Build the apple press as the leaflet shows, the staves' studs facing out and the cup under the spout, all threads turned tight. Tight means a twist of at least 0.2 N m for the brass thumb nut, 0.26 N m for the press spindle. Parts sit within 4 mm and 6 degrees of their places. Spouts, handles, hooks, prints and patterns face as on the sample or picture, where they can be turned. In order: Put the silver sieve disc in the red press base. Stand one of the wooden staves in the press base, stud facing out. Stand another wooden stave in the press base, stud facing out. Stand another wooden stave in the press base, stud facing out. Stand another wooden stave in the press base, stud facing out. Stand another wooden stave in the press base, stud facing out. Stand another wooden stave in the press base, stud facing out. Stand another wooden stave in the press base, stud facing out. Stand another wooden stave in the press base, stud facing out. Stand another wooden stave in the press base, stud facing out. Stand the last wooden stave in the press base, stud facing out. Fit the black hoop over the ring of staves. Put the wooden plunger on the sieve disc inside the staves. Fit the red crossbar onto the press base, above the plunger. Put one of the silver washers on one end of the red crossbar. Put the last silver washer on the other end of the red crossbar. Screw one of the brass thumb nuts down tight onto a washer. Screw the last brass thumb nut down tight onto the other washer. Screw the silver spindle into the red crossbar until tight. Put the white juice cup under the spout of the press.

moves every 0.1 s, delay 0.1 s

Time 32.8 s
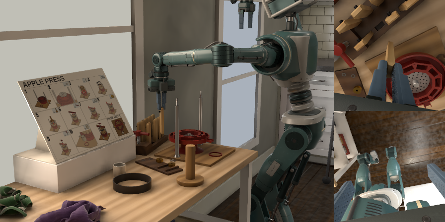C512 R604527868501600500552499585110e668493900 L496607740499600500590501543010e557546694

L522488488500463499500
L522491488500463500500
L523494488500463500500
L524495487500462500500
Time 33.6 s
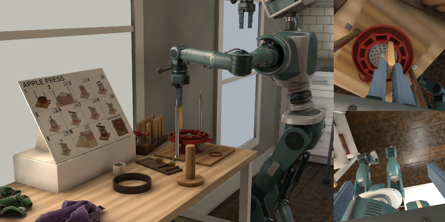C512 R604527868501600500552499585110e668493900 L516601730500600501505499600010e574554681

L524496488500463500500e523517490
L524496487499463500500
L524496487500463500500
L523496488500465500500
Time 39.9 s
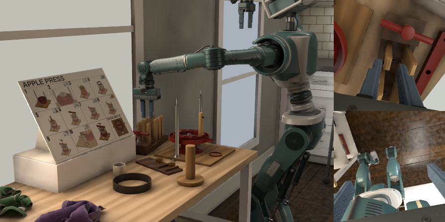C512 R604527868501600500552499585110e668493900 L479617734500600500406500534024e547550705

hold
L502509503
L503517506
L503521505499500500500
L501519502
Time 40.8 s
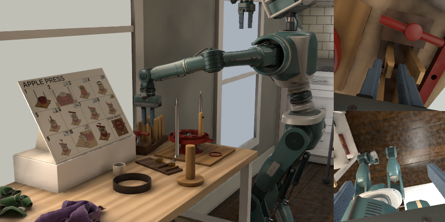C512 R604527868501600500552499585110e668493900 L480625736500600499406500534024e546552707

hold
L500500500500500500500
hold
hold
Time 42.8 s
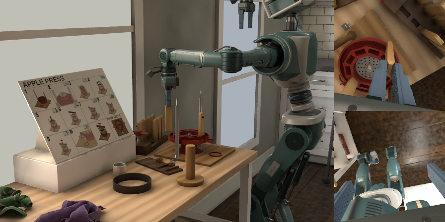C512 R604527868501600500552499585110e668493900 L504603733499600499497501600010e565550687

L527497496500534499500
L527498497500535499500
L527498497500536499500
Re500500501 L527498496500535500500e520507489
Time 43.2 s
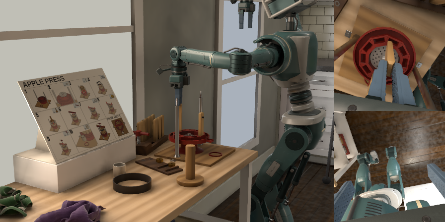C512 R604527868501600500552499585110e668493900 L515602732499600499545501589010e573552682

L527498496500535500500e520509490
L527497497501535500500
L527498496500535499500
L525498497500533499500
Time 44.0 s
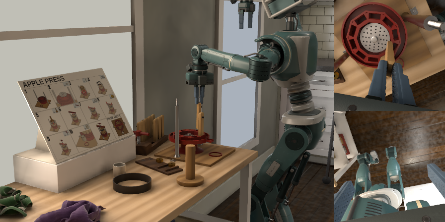C512 R604527868501600500552499585110e668493900 L536600729498600500598501519010e589556675

L506508500500507499500
L503506500500503500500
hold
hold
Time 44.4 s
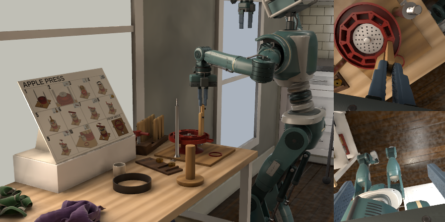C512 R604527868501600500552499586110e668493900 L538602729499600501600501509010e590557675

hold
hold
L500502499
L500504498500500499500
L500506497
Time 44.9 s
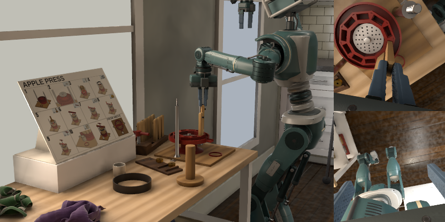C512 R604527868501600500552499585110e668493900 L538603729499600501600501509010e590557675

L499506497501500499500
L499506498
L500505499
L501506500
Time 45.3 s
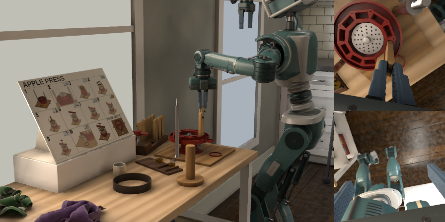C512 R604527868501600500552499585110e668493900 L538605728500600502600500509010e591557675

L500506500499500500500
L500506500
L500506499
L500506499
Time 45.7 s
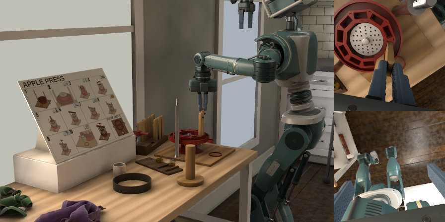C512 R604527868501600500552499585110e668493900 L538608728500600502600500509010e591557675

L500506499
L500506500
L500500500500500500500
hold
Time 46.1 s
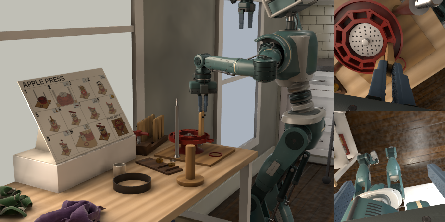C512 R605527868501600500552499585110e668493900 L538609728500600501600500509010e591557675

hold
hold
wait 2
L500500500499500500511
hold
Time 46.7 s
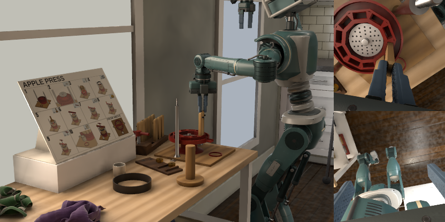C512 R604527868501600500552499585110e668493900 L538609728500600502600500509010e591557675

hold
hold
hold
L499492500
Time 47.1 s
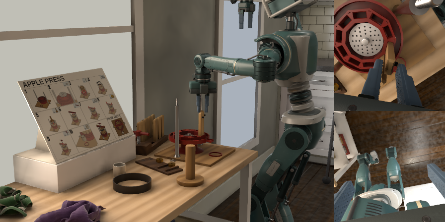C512 R604527868501600500552499585110e668493900 L538609728500600501600500509021e591557675

L498481501500501500500
L487481508500504500500
L470491518500508500500
L458502526500511499500
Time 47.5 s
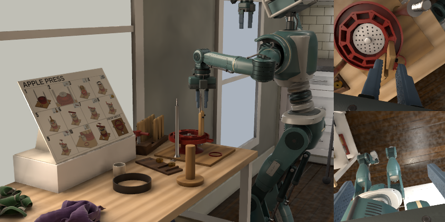C512 R605527868501600500552499585110e668493900 L535603730500600501600500505021e584555677

L454509528500511499503
L454512528500511500500
L454512528500511501500
L454512528500511501500
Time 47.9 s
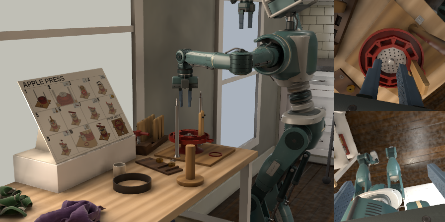C512 R604527868501600500552499586110e668493900 L515606741501600501599499489024e564550688

L454512528500511501500e462492536
L455512527499511501500e465492538
L455512527499511501500
L464513521500509501500
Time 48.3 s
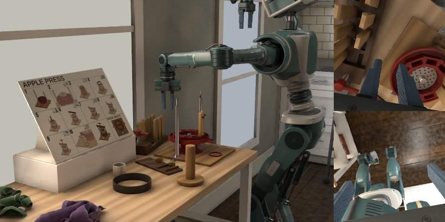C512 R604527868501600500552499585110e668493900 L497611753501600499596499474024e548547704

L476515514501506501500
L489513506500503501500
L496507502
hold
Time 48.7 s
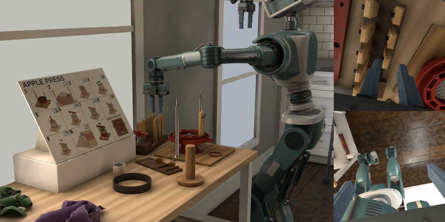C512 R604527868501600500552499585110e668493900 L488616758500600499594500466024e544548710

hold
L500501499
L498508496501501500500
L497517494501502500500
L497521495
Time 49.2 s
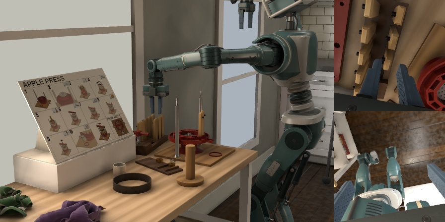C512 R604527868501600500552499585110e668493900 L487619757500600500594500465024e544550710

L498519498
L500512500
hold
hold
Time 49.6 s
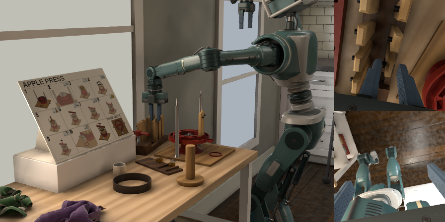C512 R604527868501600500552499585110e668493900 L487625756500600500594500465024e544551711

L500500499501500500485
hold
L500500500
hold
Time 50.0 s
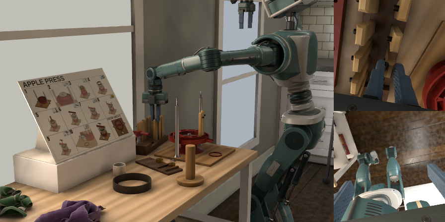C512 R604527868501600500552499585110e668493900 L487625756500600501594501465011e544551710

hold
L500499500500500500497
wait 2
L500500500
L500498500
L500488500
L501476499500499500500
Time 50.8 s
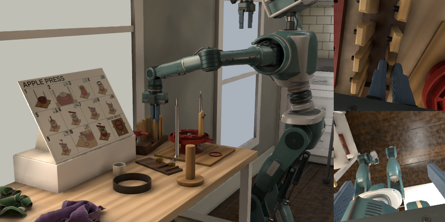C512 R604527868501600500552499585110e668493900 L487625756500600501594501465010e544551710

L504473495499493500500
L508478491499485500500
L513482486500476500500
L517484482500470500500
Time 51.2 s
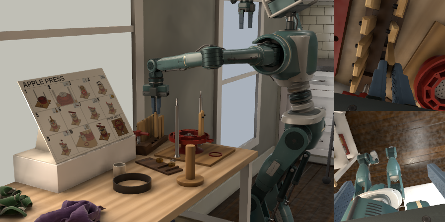C512 R604527868501600500552499585110e668493900 L489615754499600500598501479010e547548705

L519483480500467500500
L520483480500465499500
L520484479500463499500
L520485479500463499500
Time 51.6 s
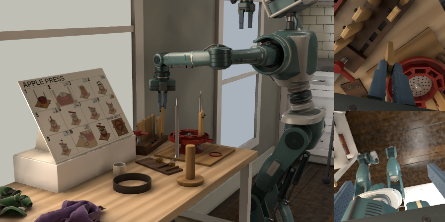C512 R604527868501600500552499585110e668493900 L497608745500600501596500527010e555548695

L521487478500464500500
L522490477500464500500
L522493477500464500500
L522495476500464499500
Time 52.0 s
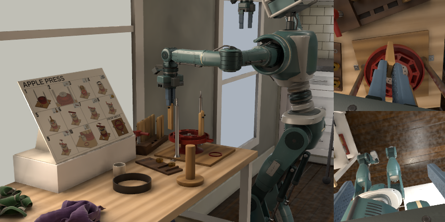C512 R604527868501600500552499585110e668493900 L505603737499600501575500566010e563549689

L523497476500464499500
Re501500500 L524498476500464499500e527510484
L523497476499464500500
L522497477500464500500
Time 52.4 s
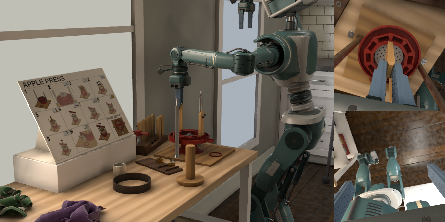C512 R604527868501600500552499585110e668493900 L516601726499600501525499597010e577554680

L521498477500466500500
L520498479500469500500
L517498482500474499500
L514499486500479499500e516508496
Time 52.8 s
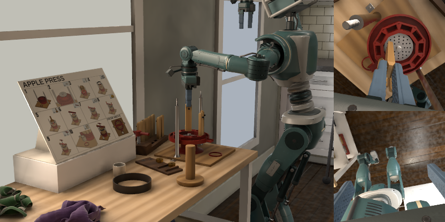C512 R604527868501600500552499585110e668493900 L525600717499600501479499598010e588556675

L509504491500486500500
L505508495500491500500
L503507498
hold
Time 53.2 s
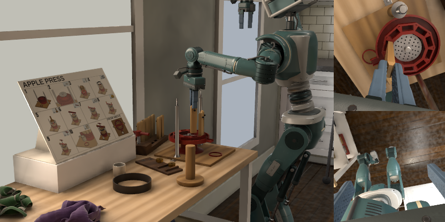C512 R604527868501600500552499586110e668493900 L528602714499600501460499592010e592558675

L500500500
hold
hold
L500502500
L502504501499500500500
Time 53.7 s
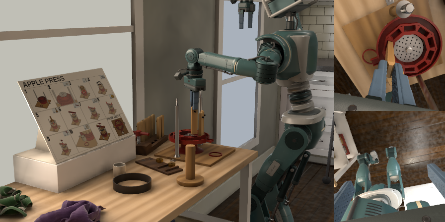C512 R604527868501600500552499585110e668493900 L528603714499600501460499592010e592558675

L503505501
L502505500
L501506500
L501506500
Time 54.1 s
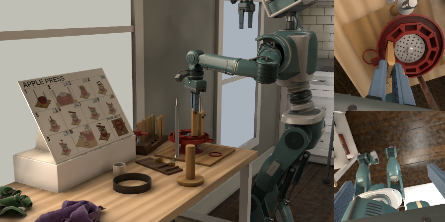C512 R604527868501600500552499585110e668493900 L529605714499600500460500592010e593558674

L500506500500501500500
L500506500
L500506500
L500506500
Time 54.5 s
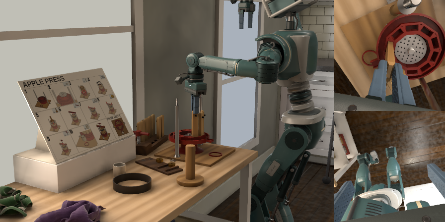C512 R604527868501600500552499585110e668493900 L529608714499600500461500592010e593558674

L500506500
L500506500
L500506500
L500506500
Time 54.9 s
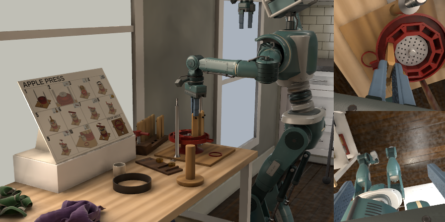C512 R604527868501600500552499585110e668493900 L529610714499600500461500592010e593558674

L500505500
L500500500
hold
hold
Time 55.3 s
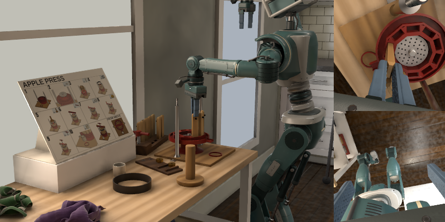C512 R604527868501600500552499585110e669493900 L529610714499600500461500592010e593557674

hold
hold
hold
L500500500500500500511
hold
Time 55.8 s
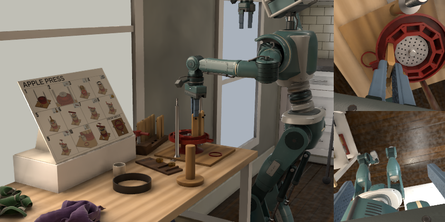C512 R604527868501600500552499585110e668493900 L529610714499600500461500592012e593558674

hold
hold
L499494501
L498484502
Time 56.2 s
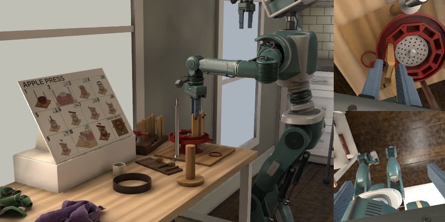C512 R604527868501600500552499585110e668493900 L529609714499600500461500592021e593557674

L496482506500505500500
L493490510500514500500
L489498516500522500500
L485502522500527500500
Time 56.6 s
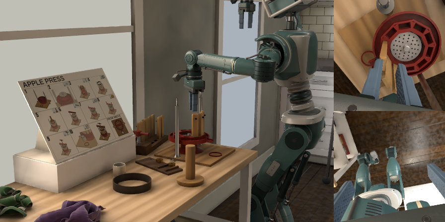C512 R604527868501600500552499586110e668493900 L526605718499600500478500598021e588556675

L482504526500531500500
L481505528500533499500
L481506529500535499503
L480506529500535500500
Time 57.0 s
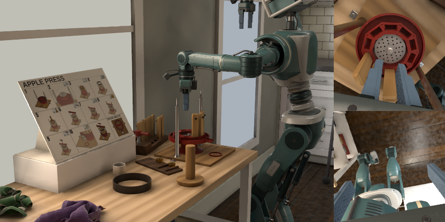C512 R604527868501600500552499585110e668493900 L519606728500600500518500598021e579553679

L480506529500535500500
L481506528501535500500
L481507529501535500500
L480506529500536500500
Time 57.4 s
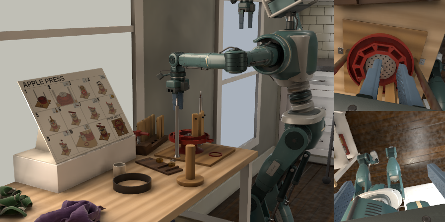C512 R604527868501600500552499586110e668493900 L511609740500600500564500577024e566550686

Re500500500 L480506529500535501500e474492523
L481506529501535500500
L480505529501535500500
L481507528500536500500
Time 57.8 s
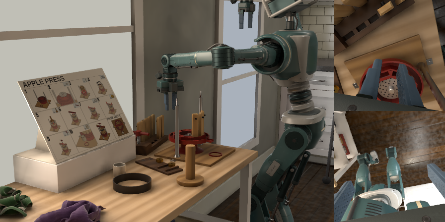C512 R604527868501600500552499585110e668493900 L502612753501600500595499530024e552547699

L481506527500534501500
L482506526501532501500
L485505523501528500500
L488504519500523500500
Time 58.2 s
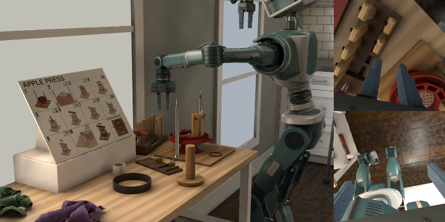C512 R604527868501600500552499585110e668493900 L494614764500600500599500485024e544547709

L490504514500517500500
L493506509500511500500
L497506505500506500500
L499504502
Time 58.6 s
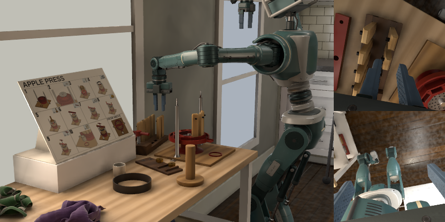C512 R604527868501600500552499585110e668493900 L491616768500600500594499467024e542548714

hold
hold
hold
L498508495500501501500
L497517490500502501500
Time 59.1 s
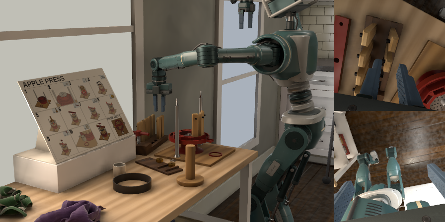C512 R604527868501600500552499585110e668493900 L491618768500600500594500466024e542548714

L497522491
L498520496
L500513499
Le500497499
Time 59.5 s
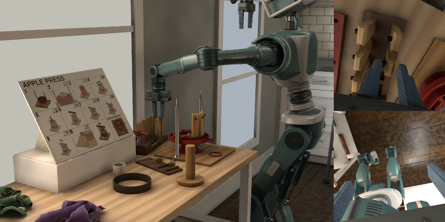C512 R604527868501600500552499585110e668493900 L490625765499600500594500465024e542551714

L500500500
L499499500501500501485
hold
L500500500500500500500
